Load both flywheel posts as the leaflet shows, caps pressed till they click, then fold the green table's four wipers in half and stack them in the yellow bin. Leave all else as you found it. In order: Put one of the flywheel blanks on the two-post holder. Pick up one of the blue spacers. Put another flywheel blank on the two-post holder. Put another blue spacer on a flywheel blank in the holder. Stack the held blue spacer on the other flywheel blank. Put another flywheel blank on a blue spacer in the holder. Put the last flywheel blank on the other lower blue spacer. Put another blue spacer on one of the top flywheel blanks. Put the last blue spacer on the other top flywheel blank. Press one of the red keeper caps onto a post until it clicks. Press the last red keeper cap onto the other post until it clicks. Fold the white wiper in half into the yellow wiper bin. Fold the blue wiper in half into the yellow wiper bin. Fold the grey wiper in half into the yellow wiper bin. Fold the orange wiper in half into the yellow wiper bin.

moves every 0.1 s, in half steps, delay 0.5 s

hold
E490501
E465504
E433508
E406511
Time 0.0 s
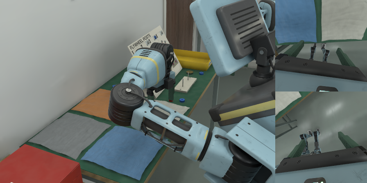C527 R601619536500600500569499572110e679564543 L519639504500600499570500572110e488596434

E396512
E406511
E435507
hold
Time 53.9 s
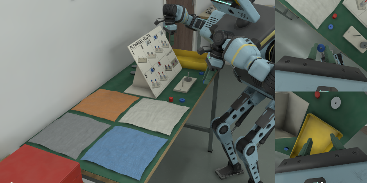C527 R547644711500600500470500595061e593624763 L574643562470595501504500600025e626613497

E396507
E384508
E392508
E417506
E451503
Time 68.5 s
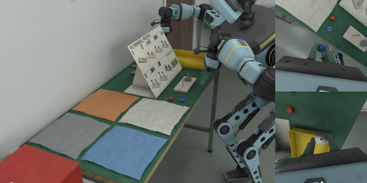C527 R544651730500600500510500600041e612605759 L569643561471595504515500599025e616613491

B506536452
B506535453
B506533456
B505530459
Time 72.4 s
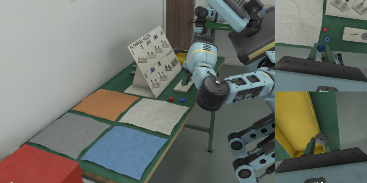C527 R598651719500600500550500587041e672607721 L550643561475595517556500583025e560613478

R470498419500492500500
R470500419500492500500e406538489
R472500418500492500500e408526484
R470498419500494500500e411508481
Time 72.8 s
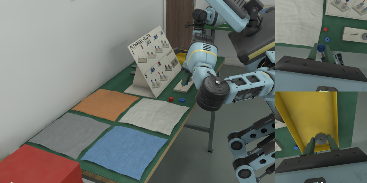C527 R592651701500600500545500589041e661614724 L550643561475595517556500583025e560613478

R468500420500494500500e416492478
R467500421500494500500e422476475
R467500421500494500500e424468472
R467500421e426464466
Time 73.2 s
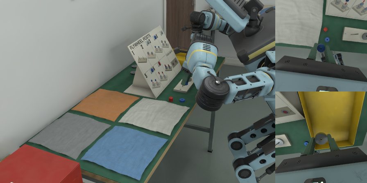C527 R584651681500600500539500592041e641624723 L550643561475595517556500583025e560613478

R467502421500496500500e428458461
R466502423499494503500e433464457
R466500423499494503500e432480450
R467500421500494500500e429492443
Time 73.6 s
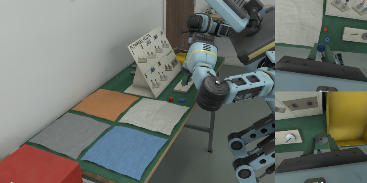C527 R577651663500600500535500594041e622623718 L550643561475595517556500583025e560613478

R467502421500494500500e434494441
R468502420498494501500e439494436
R468500420498496501500e447472436
R467502421500496500500e450472433
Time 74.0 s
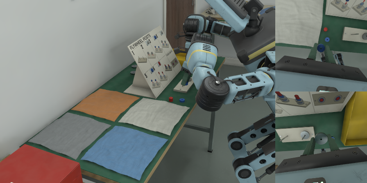C527 R570652645500600500532500595041e605615709 L550644561475596517556500583025e560613478

R468498424501494502500e456486435
R475502439e465500446
R481500456498498501500e478494458
R491500477e490496478
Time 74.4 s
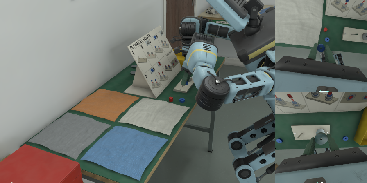C527 R563652630500600500528500596041e590613696 L550643561475595517556500583025e560613478

hold
R500502500
hold
hold
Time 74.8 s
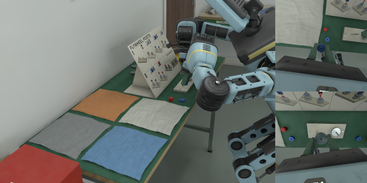C527 R555652612500600501524499597041e581609682 L550643561475595517556500583025e560613478

hold
R500508500
R500518500
R502522499
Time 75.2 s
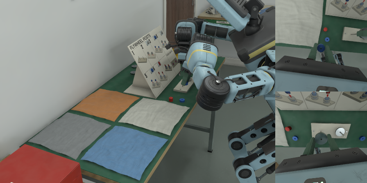C527 R554653609500600500524500597041e579609679 L550644561475595517556500583025e560613478

R500520500
R500512500
hold
hold
hold
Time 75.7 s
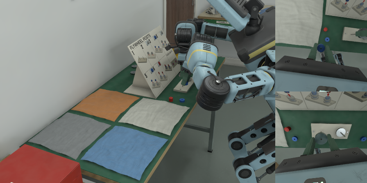C527 R554655608500600500524500597041e579610679 L550643561475595517556500583025e560613478

hold
R500504500
R500510500
R500512500
R500510500
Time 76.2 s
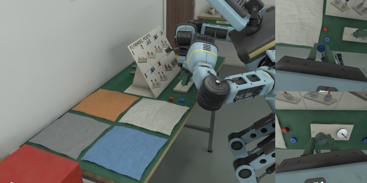C527 R554657608500600500524500597041e579611679 L550643561475595517556500583025e560613478

R500510500
R500510500
hold
hold
hold
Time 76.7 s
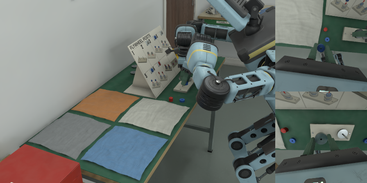C527 R554659608500600500524500597041e579612679 L550643561475595517556500583025e560613478

R500510500
R500520500
R498522501
R498522501
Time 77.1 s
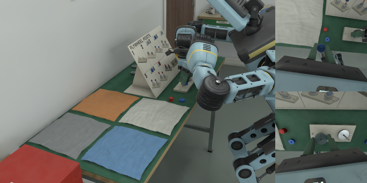C527 R554661608500600500524500597041e579613680 L550643561475595517556500583025e560613478

R498522501
R498522501
R498518501
R498512501
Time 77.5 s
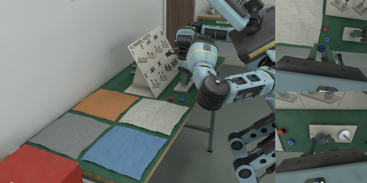C527 R554663608500600500524500597041e579615680 L550643561475595517556500583025e560613478

R498510501
R498510501
R498508501
hold
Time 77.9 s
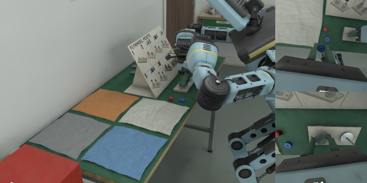C527 R554667608500600500524500597041e579618680 L550643561475595517556500583025e560613478

hold
R498506501500500500515
hold
hold
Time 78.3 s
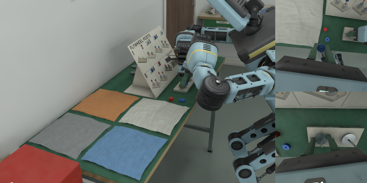C527 R554670609500600500524500597041e579619680 L550643561475595517556500583025e560613478

hold
hold
hold
R501488497
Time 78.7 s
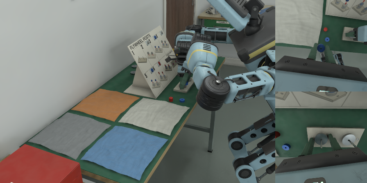C527 R554671609500600500524500597055e579619680 L550643561475595517556500583025e560613478

R501472497
R501452497e497466495
R503440501502500499497
R515440513
R532450525500500500494
R545464543
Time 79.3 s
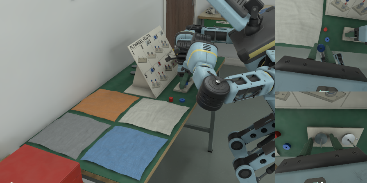C527 R554669609500600499524501597056e580619680 L550643561475595517556500583025e560613478

R553480559
R552492571502504499500
R549500574502504499497
R547502575500504500500e564502569
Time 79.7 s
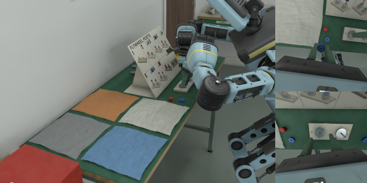C527 R555658609500600500524500597053e580612681 L550643561475595517556500583025e560613478

R548506577500504500500e573502569
R550514572
R550526567502502499500
R551536564
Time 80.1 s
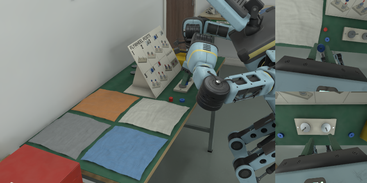C527 R568653623500600500526500597046e588610693 L550643561475595517556500583025e560613478

R549536561
R541530549499500498500
R528522535
R513512518
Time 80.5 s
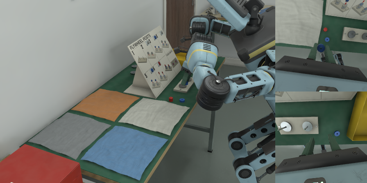C527 R577654638499600500527500596046e604611708 L550643561475595517556500583025e560613478

hold
hold
hold
hold
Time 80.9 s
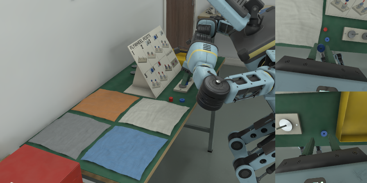C527 R589662652500600500528500596046e622616718 L550643561475595517556500583025e560613478

R500512500
R498526501
R499530503
R499530503
R500524500
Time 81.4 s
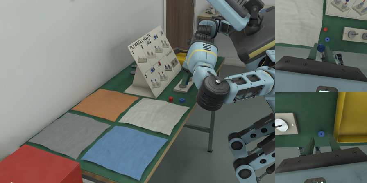C527 R590663653500600501528500596046e625616719 L550643561475595517556500583025e560613478

R500520500
R500518500
R500516500
R500510500
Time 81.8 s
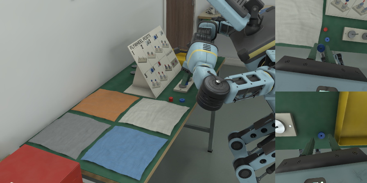C527 R590668653500600501528499596046e626618720 L550643561475595517556500583025e560613478

hold
R500500500
hold
hold
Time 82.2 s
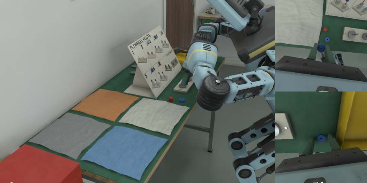C527 R589673653500600501528499596046e626620720 L550643561475595517556500583025e560613478

R500500500500500500495
hold
R500500500500500500495
hold
R500500500500500500495
hold
